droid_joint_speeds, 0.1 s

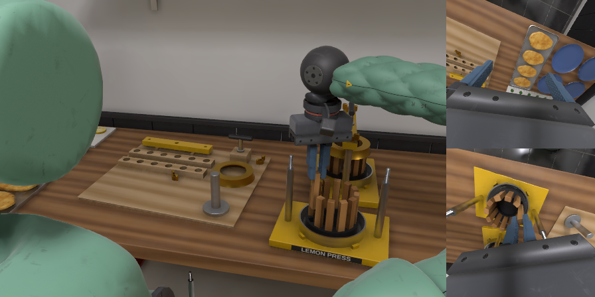R joints 116 65 -104 123 -76 92 -139, 617 -314 162, -1 0 -100, -29 96 0, 11. L joints 117 61 -92 105 108 -107 46, 697 375 317, 0 0 -100, 0 100 0, 110. Torso joints 550. Camera -158 -247 582, 89 14 -43, 14 -99 -2

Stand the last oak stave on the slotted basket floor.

[-0.08, 0.01, -0.01, 0.04, -0.08, -0.06, 0.03, 1.00, 0.00, 0.00, 0.00, 0.01, 0.00, 0.00, 0.00, 0.00, 0.000]
